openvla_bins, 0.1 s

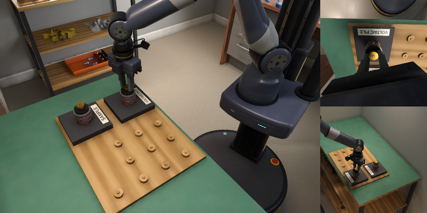R -119 -74 891, 0 74 67, 80 41 -45, 27. Base. Camera 656, 1 -74 -68

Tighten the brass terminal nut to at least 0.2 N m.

128 128 128 128 157 154 30 128 128 128
